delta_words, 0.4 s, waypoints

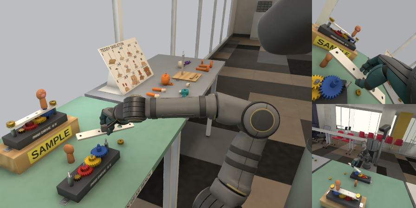R -171 417 654, -27 93 23, -50 -34 80, 21, tips 13 22 104, 19 55 106, 5 55 105. Base. Camera 548, 0 44 90, 100 0 0

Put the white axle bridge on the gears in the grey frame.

R left 34 down 7 near 59 tipnear 6 ccw 23 tipright 14 close 15t502518494i500490497m500492497
